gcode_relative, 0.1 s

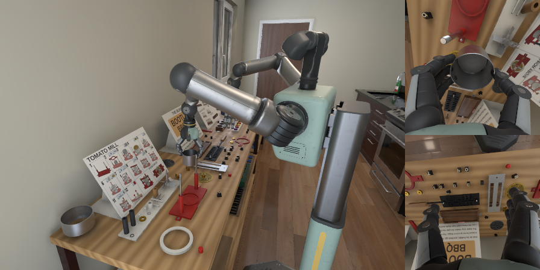R 471 -198 267, 1 0 -100, -26 97 0, 126, tips 0 -75 145, 23 74 147, 0 74 147, -23 74 147. L 522 147 182, 0 -1 -100, 87 50 0, 73, tips 0 45 145, 23 -39 146, 0 -45 147, -23 -38 147. Base. Camera -102 953 676, 52 -77 -36, -83 -56 1

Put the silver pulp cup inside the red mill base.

T1 G91 G1 X0.5 Y-1.9 Z-0.5 A0.1 B0.1 C0.0 S126.1
T2 G91 G1 X0.4 Y-1.8 Z0.0 A0.0 B0.0 C0.0 S57.8
M100 (base) 0.3 -0.8 0.0
